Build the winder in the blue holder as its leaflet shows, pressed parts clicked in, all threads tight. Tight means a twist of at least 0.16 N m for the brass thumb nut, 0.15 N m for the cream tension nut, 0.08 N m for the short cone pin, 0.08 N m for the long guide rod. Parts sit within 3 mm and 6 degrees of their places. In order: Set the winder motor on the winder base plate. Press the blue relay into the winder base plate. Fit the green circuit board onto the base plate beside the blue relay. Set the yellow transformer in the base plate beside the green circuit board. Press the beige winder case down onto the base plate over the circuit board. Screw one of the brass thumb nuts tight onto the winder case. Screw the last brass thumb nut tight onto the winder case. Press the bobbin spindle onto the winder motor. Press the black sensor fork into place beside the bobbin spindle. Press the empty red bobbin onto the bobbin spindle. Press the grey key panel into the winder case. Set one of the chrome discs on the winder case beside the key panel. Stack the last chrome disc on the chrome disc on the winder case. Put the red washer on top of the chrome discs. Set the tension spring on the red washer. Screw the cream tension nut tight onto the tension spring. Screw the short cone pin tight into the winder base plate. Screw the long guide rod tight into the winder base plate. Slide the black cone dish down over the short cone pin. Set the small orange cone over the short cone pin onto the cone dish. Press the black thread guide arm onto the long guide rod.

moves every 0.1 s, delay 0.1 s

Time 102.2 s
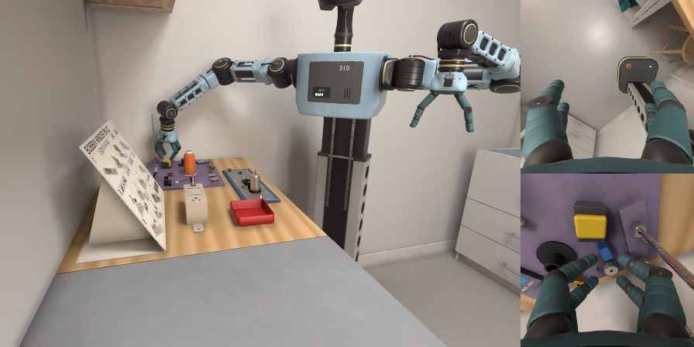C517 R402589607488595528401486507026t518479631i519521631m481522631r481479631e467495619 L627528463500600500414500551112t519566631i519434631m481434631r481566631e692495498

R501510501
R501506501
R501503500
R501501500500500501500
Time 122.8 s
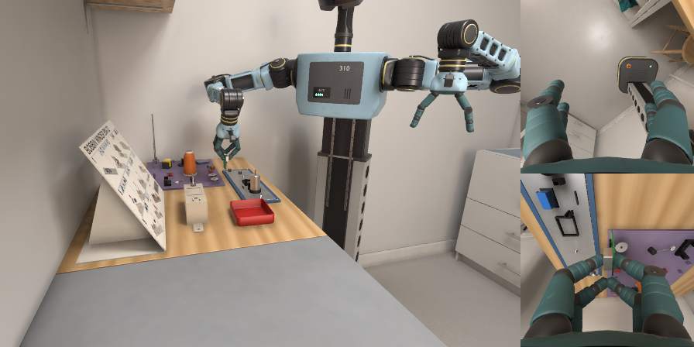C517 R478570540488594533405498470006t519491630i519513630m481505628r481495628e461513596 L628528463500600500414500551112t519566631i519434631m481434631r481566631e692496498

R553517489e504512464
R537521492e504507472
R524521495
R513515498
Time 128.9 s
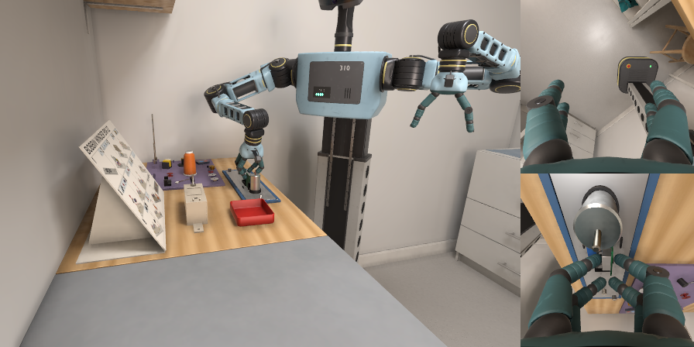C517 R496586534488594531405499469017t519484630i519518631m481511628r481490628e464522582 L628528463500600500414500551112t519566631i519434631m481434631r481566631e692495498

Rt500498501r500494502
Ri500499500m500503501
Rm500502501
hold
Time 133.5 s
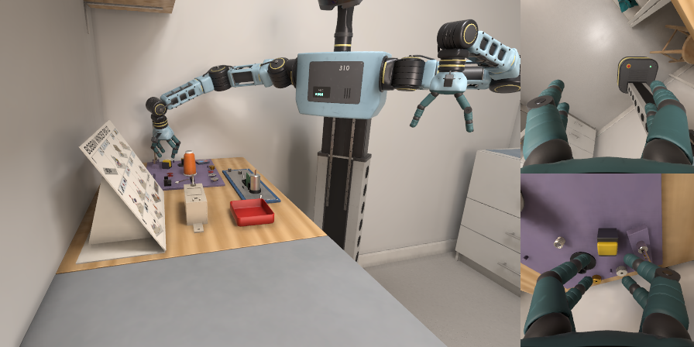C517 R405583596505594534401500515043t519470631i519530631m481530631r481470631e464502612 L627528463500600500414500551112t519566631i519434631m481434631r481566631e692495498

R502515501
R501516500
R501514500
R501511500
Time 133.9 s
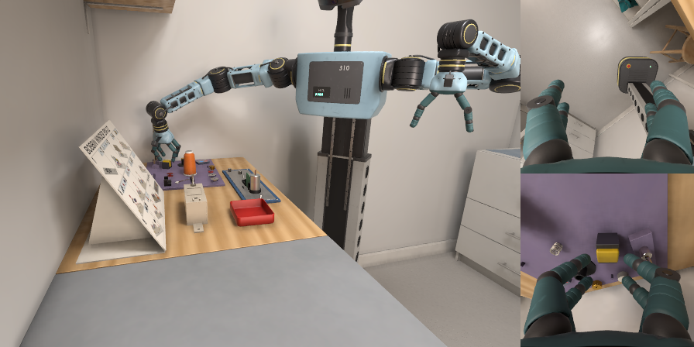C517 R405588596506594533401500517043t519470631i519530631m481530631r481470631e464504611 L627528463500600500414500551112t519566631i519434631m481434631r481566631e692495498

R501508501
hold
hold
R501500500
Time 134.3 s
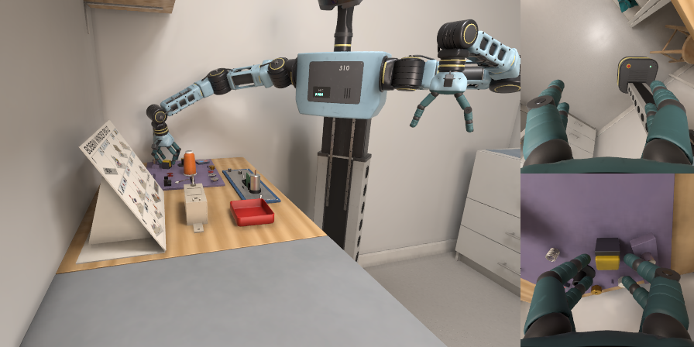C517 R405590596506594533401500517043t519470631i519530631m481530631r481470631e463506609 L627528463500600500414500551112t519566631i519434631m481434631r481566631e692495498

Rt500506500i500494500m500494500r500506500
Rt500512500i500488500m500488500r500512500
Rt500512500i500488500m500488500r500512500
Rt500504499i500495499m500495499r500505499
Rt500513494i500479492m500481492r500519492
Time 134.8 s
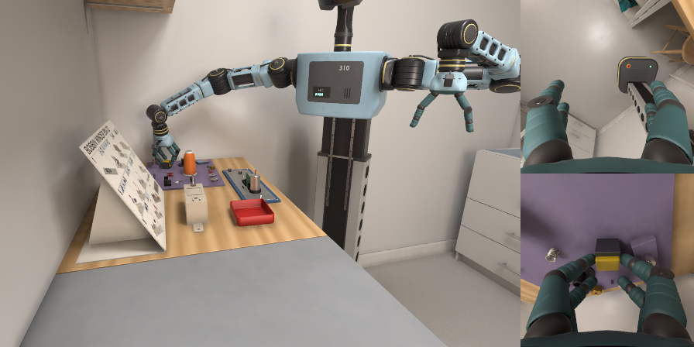C517 R405591595506594533401500517027t519479632i519522631m481521631r481479631e463506609 L627528463500600500414500551112t519566631i519434631m481434631r481566631e692495498

Rt500525487i500463479m500466480r500534480
Rt500531483i500454469m500460472r500539472
Ri500455469m500473480r500527480
Rt500531483i500453467m500472479r500528479
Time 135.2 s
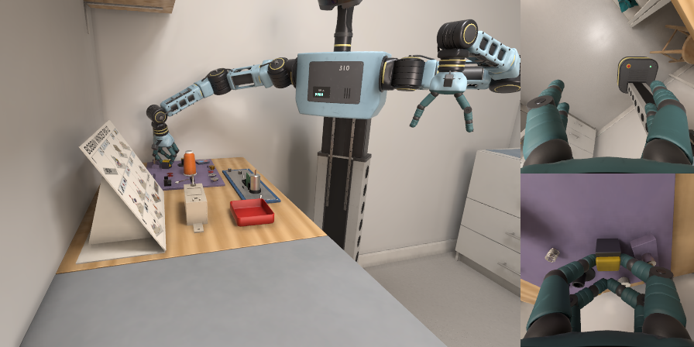C517 R405591596506594533401500517023t519482630i519521631m481505625r481495625e463506609 L627528463500600500414500551112t519566631i519434631m481434631r481566631e692495498

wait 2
R501488501
R501476500500500501500
R501458500
R503444500
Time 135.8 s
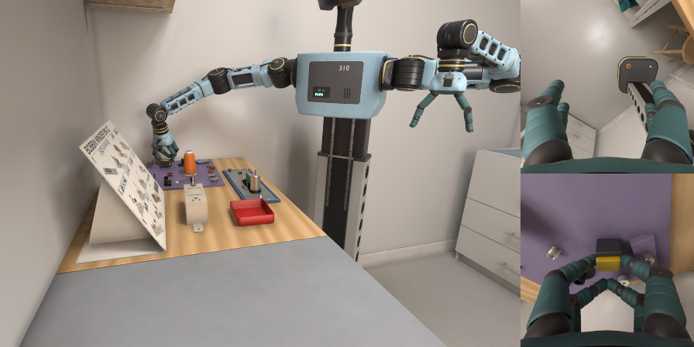C517 R405588595506594533401500517023t519482630i519521631m481505625r481495625e464504610 L627528463500600500414500551112t519566631i519434631m481434631r481566631e692495498

R510432497
R520429492
R540442483e512477526
R558462474e514482525
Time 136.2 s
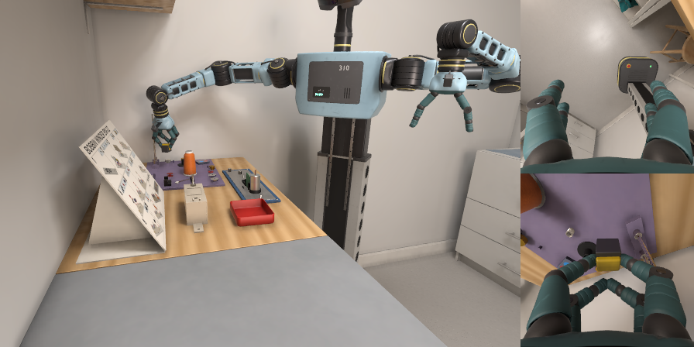C517 R407569594505594533401499517023t519482630i519521631m481505625r481495625e466496617 L627528463500600500414500551112t519566631i519434631m481434631r481566631e692495498

R572483468
R578497466
R580505465
R581508465
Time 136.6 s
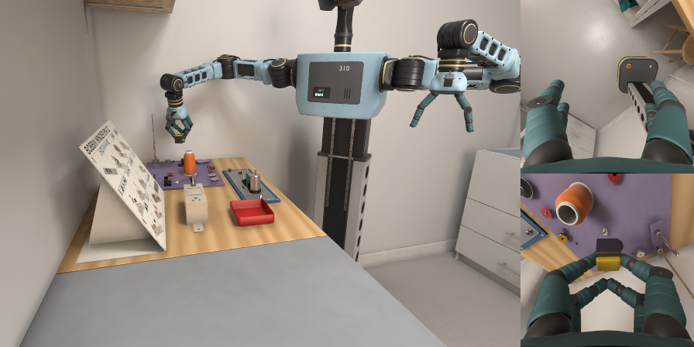C517 R427560584504594534401498516023t519482630i519521631m481505625r481495625e471490624 L627528463500600500414500551112t519566631i519434631m481434631r481566631e692496498

R581509464
R581509464
R580510464
R580510465500498498500
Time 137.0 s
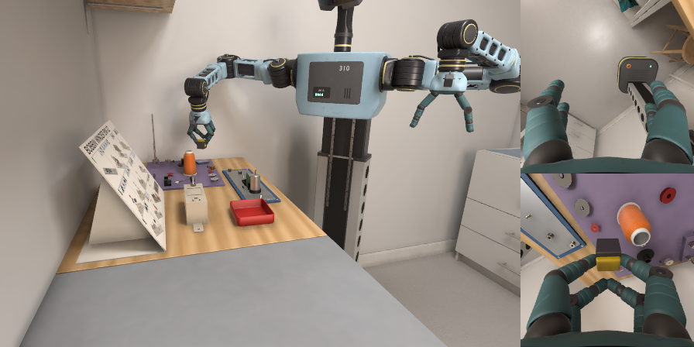C517 R452563571504594534401498516023t519482630i519521631m481505625r481495625e470490624 L627528463500600500414500551112t519566631i519434631m481434631r481566631e692496498

R580512464500489498500
R579515464500479498500
R572523465500471499500e484545442
R562532467500468499500
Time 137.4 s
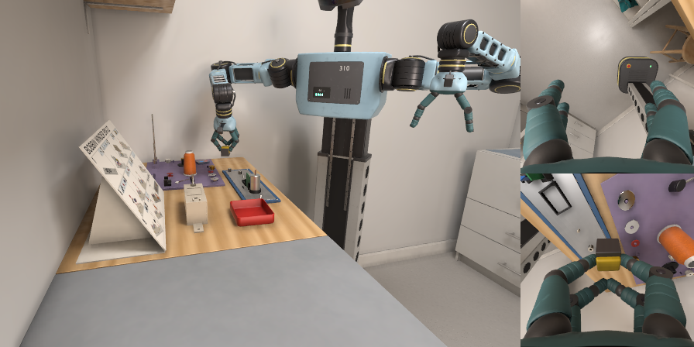C517 R477567559501594535400499507023t519482630i519521631m481505625r481495625e464499613 L628528463500600500414500551112t519566631i519434631m481434631r481566631e692496498

R544539472500471499500
R529542479499477499500t500530484i500453466
R515538488499486499500
R506531495
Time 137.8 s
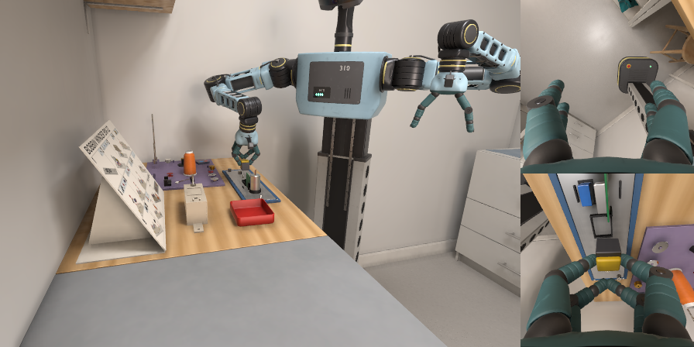C517 R493579548490593534403500474023t519482630i519521631m481505625r481495625e461514595 L628528463500600500414500551112t519566631i519434631m481434631r481566631e692495498

R502520499
R500511501
hold
hold
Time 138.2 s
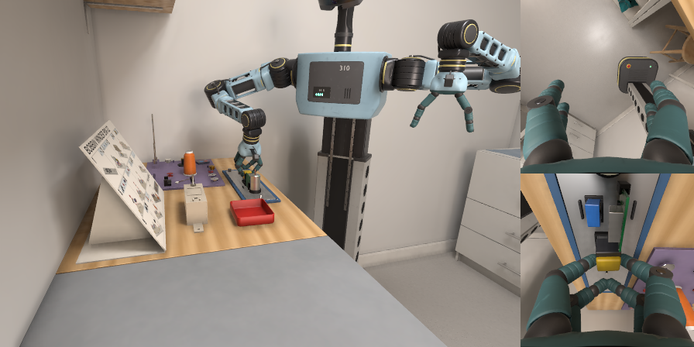C517 R494587546489594533405500468023t519482630i519521631m481505625r481495625e462518592 L628528463500600500414500551112t519566631i519434631m481434631r481566631e692495498

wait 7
R500500501
hold
hold
R499499502498500496500
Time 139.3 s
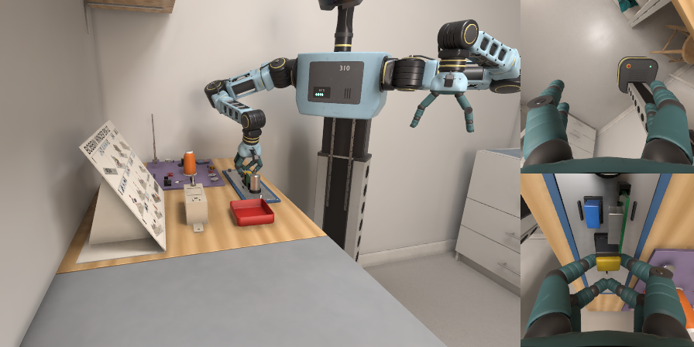C517 R494588546489594533405500468023t519482630i519521631m481505625r481495625e462518593 L628528463500600500414500551112t519566631i519434631m481434631r481566631e692495498

R499498502497501493500
R498498502496501491500
R498499502496501492500
R499501502
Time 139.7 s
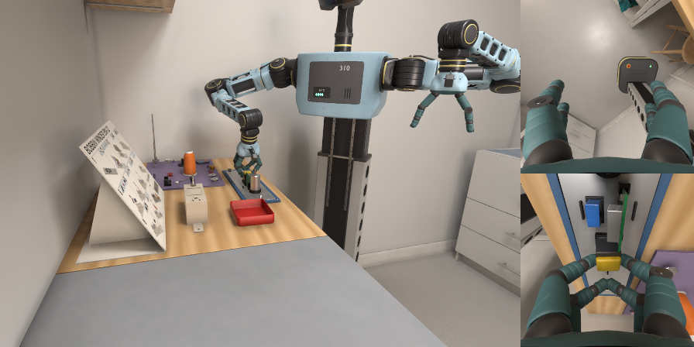C517 R494588547495595531405505469023t519482630i519521631m481505625r481495625e462517595 L628528463500600500414500551112t519566631i519434631m481434631r481566631e692495498

R499502501t500530485i500453465
R500502500
R500501501
R499500502
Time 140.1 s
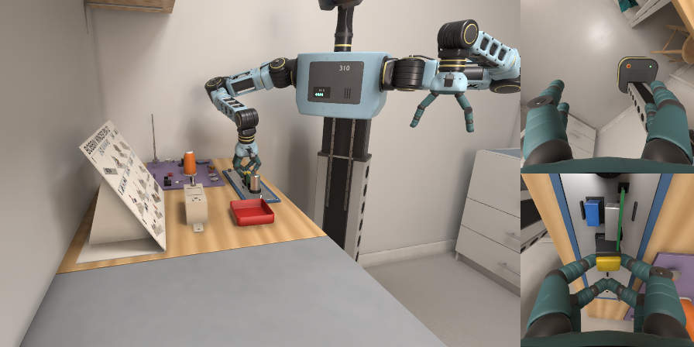C517 R494588547499596528405508469023t519482630i519521631m481505625r481495625e462515598 L628528463500600500414500551112t519566631i519434631m481434631r481566631e692495498

R498500503
hold
R498500502501500501500
R499500501501500503500
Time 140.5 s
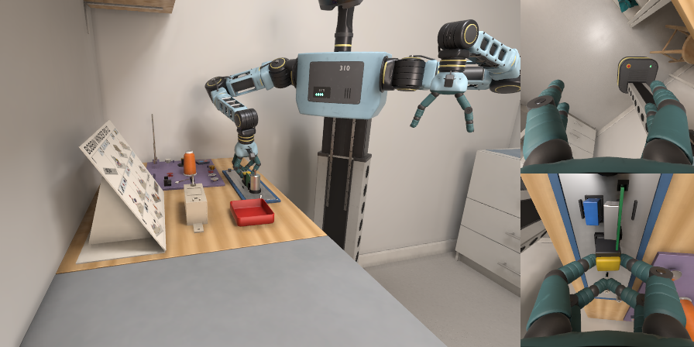C517 R494589547499596528405508469023t519482630i519521631m481505625r481495625e462515598 L628528463500600500414500551112t519566631i519434631m481434631r481566631e692495498

R500500500502500506500
R502500500502500508500
R502501500503500508500
R502501500502500506500
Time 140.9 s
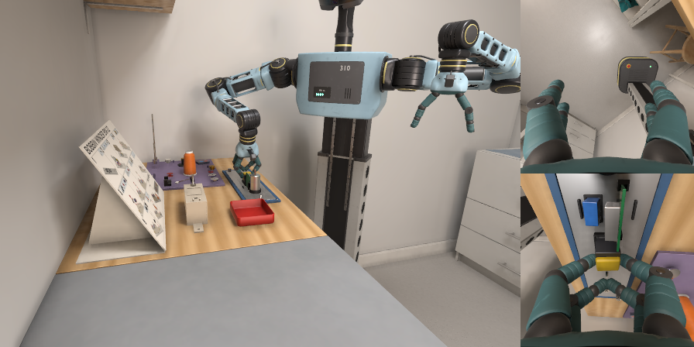C517 R494589547494595530405504469023t519481630i519520630m481505625r481495625e462516596 L628528463500600500414500551112t519566631i519434631m481434631r481566631e692495498

R501502500
hold
hold
R500500501
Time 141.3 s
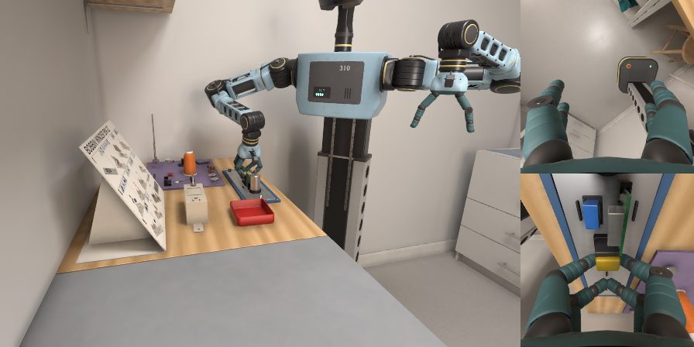C517 R494589547490594532405500469023t519481630i519520630m481505625r481495625e463519593 L628528463500600500414500551112t519566631i519434631m481434631r481566631e692495498

hold
hold
R500502501
R501504500500500501500
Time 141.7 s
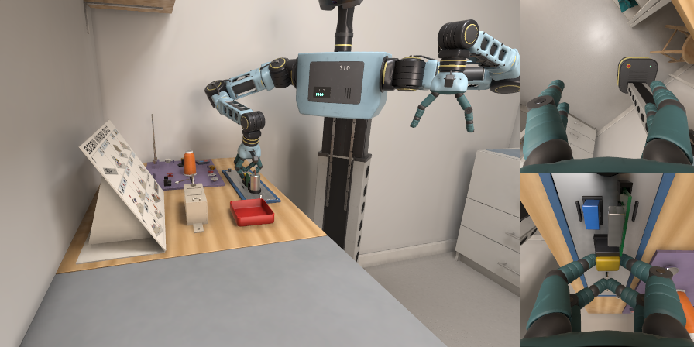C517 R494589547490594532405500469023t519481630i519520630m481505625r481495625e463519593 L628528463500600500414500551112t519566631i519434631m481434631r481566631e692495498

R501505500
hold
R500502501
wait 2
R500500501
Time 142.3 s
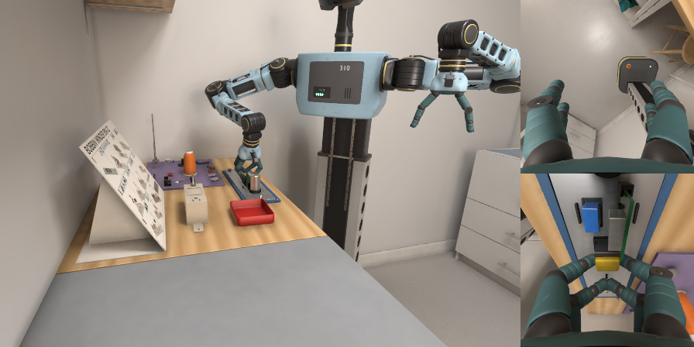C517 R494590547489594532405499469023t519481630i519520630m481505625r481495625e463519593 L628528463500600500414500551112t519566631i519434631m481434631r481566631e692495498

Rt500524490i501462477m500478485r500522485
Rt500509498i500485495m500492496r500508496
Rt500499500i500501500m500501500r500499500
Rt500497500i500503500m500503500r500497500
Rt500495500i500505500m500504500r500496500
Rt500492500i500508500m500514503r500486503
Rm500516504r500484504
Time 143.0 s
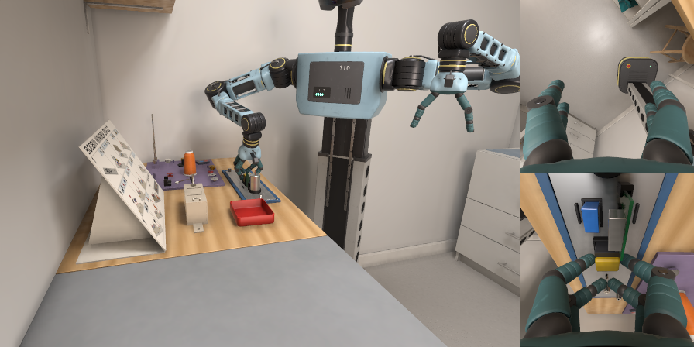C517 R494590547489594532405499469032t519476631i519524631m481509626r481491626e463519593 L628528463500600500414500551112t519566631i519434631m481434631r481566631e692495498

Rt500497500i500502500m500515504r500485504
Rm500510503r500490503
R500499501m500506502r500494502
hold
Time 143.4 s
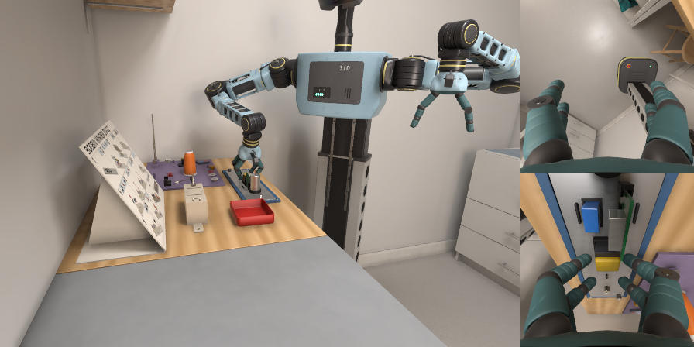C517 R494590547489594532405499469041t519471631i519528631m481525630r481475630e463519593 L628528463500600500414500551112t519566631i519434631m481434631r481566631e692495498

Rm500502500
Rr500499500
Rm500501500r500499500
hold
R500493501t500488500i500513500m500513500r500487500
R500481501500500499500t500483500i500517500m500517500r500482500
R498465495m500515500
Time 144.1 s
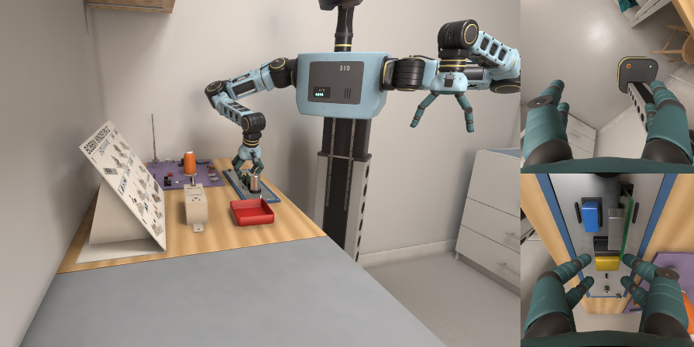C517 R494590547489594532405499469045t519469631i519530631m481530631r481470631e463519593 L628528463500600500414500551112t519566631i519434631m481434631r481566631e692495498

R494453486498501498500r500491500
R486451471496501498500
R478458453494502497500
R471470438492502497500
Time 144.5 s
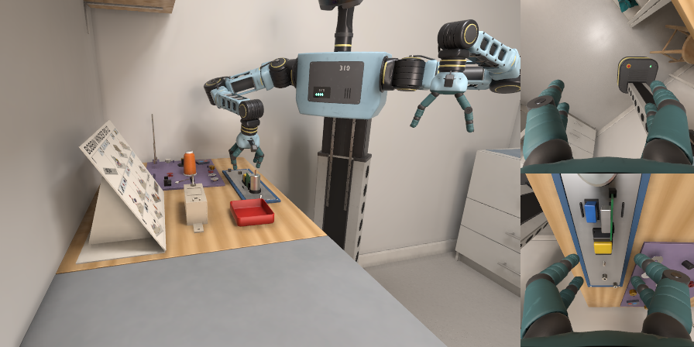C517 R493577543491595530405500470073t519455631i519544631m481544631r481455631e461515593 L628528463500600500414500551112t519566631i519434631m481434631r481566631e692495498

R467482428491503497500
R466489425490502497500
R465493424489503497500
R465494424489502498500
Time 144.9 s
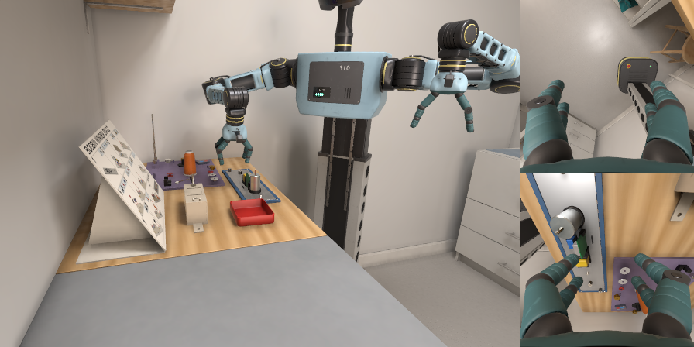C517 R483570524494597523404501472074t519455631i519545631m481544631r481455631e461515582 L628528463500600500414500551112t519566631i519434631m481434631r481566631e692495498

R465495424488503498500
R466497426489502498500
R467499428489502498500
R471504436491502499500
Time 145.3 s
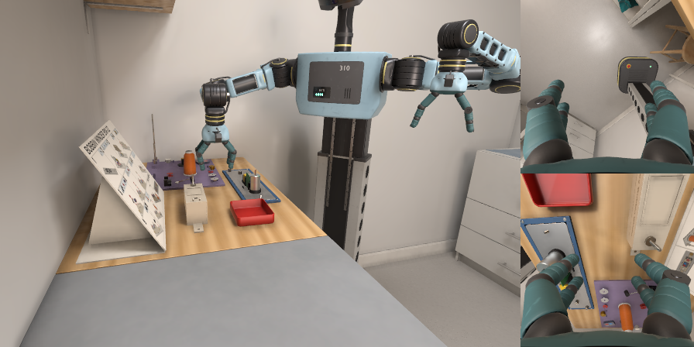C517 R470568497499599512403502475074t519455631i519545631m481544631r481455631e464516567 L628528463500600500414500551112t519566631i519434631m481434631r481566631e692495498

R475509445492501500500
R481515459493501501500
R487519473
R492518486496500501500
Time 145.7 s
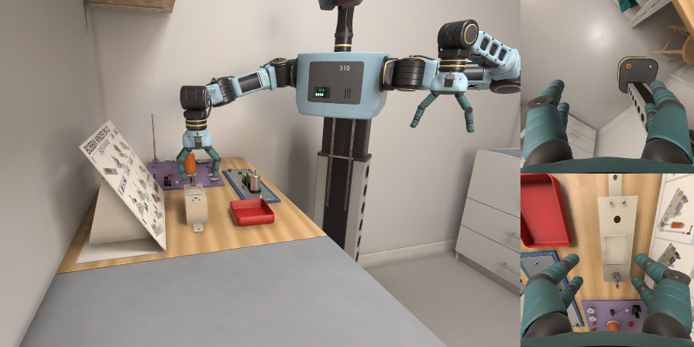C517 R461570477501600504403502477074t519455631i519545631m481544631r481455631e471515551 L628528463500600500414500551112t519566631i519434631m481434631r481566631e692495499

R496513494
R498507498498500501500
hold
hold
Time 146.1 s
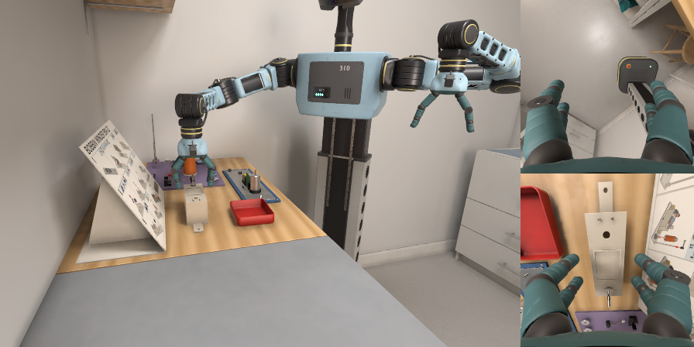C517 R458575473501600501403501477074t519455631i519545631m481544631r481455631e473516548 L628528463500600500414500551112t519566631i519434631m481434631r481566631e692495499

hold
hold
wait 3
R499504505500499500500
R499509507499497500500
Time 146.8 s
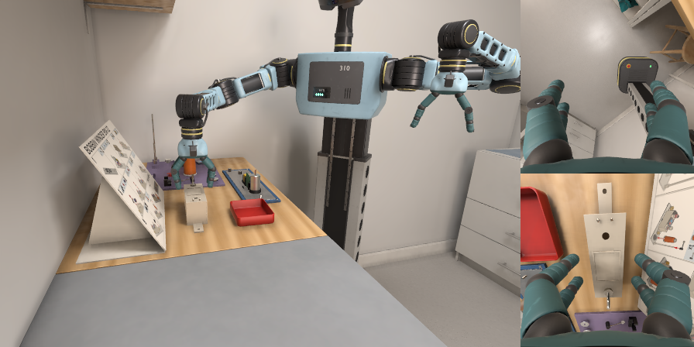C517 R458575473500600500403500477074t519455631i519545631m481544631r481455631e473516548 L628528463500600500414500551112t519566631i519434631m481434631r481566631e692495499

R499515507
R499518505
R500518503
R500517501
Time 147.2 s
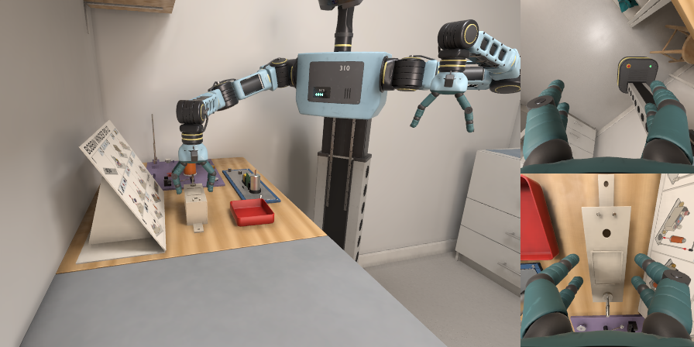C517 R458580475500600500403500475074t519455631i519545631m481544631r481455631e473518550 L628528463500600500414500551112t519566631i519434631m481434631r481566631e692495499

R500515501
R500512501500500500500
R500508502
R500505502
